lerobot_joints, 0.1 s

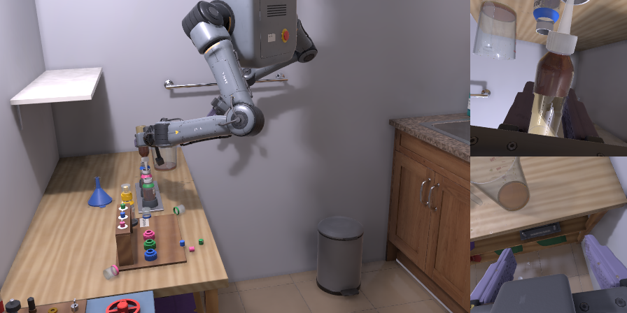R joints 0 65 -38 116 -25 -21 53, 404 -240 173, 48 43 -77, 67 -74 0, 94. L joints -38 7 16 118 -40 -6 4, 368 228 209, 82 -44 -35, 49 87 6, 38. Torso joints 657. Base. Camera -899 1491 717, 53 -79 -31, -84 -55 -3
{"right_j1.pos": -0.2, "right_j2.pos": 64.6, "right_j3.pos": -38.2, "right_j4.pos": 116.2, "right_j5.pos": -24.6, "right_j6.pos": -20.5, "right_j7.pos": 52.7, "right_grip.pos": 100, "left_j1.pos": -37.5, "left_j2.pos": 7.0, "left_j3.pos": 16.4, "left_j4.pos": 118.4, "left_j5.pos": -40.2, "left_j6.pos": -5.5, "left_j7.pos": 3.9, "left_grip.pos": 40, "t1.pos": 657.3, "forward.pos": 0.0, "left.pos": 0.0, "turn_left.pos": 0.0}

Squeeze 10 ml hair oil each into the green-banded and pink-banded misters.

{"right_j1.pos": -0.2, "right_j2.pos": 64.6, "right_j3.pos": -38.2, "right_j4.pos": 116.2, "right_j5.pos": -24.6, "right_j6.pos": -20.5, "right_j7.pos": 52.7, "right_grip.pos": 100, "left_j1.pos": -37.5, "left_j2.pos": 7.0, "left_j3.pos": 16.4, "left_j4.pos": 118.3, "left_j5.pos": -40.1, "left_j6.pos": -5.5, "left_j7.pos": 3.9, "left_grip.pos": 29, "t1.pos": 657.3, "forward.pos": 0.1, "left.pos": 0.1, "turn_left.pos": 0.0}
